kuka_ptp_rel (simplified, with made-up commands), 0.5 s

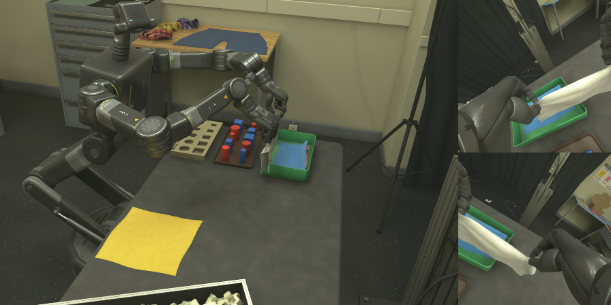R joints 98 32 -72 88 58 -77 56, 652 -120 206, 8 12 -99, 100 -1 7, 0, tips 14 41 125, 16 54 126, 6 45 63, -10 43 56, -22 42 51. L joints 99 25 -73 85 56 -78 59, 653 67 206, 7 -12 -99, -100 1 -7, 0, tips 16 -41 122, 17 -56 123, 7 -45 63, -10 -43 56, -22 -42 51. Torso joints 176. Base. Camera 817 -1437 932, -19 84 -51, 97 24 4

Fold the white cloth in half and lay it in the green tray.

R: PTP_REL {A1 0.57, A2 -7.93, A3 -1.01, A4 -3.10, A5 -3.02, A6 -1.69, A7 4.48}
R: GRIP(0.4)
L: PTP_REL {A1 -1.62, A2 7.72, A3 2.07, A4 3.27, A5 1.43, A6 1.69, A7 -4.53}
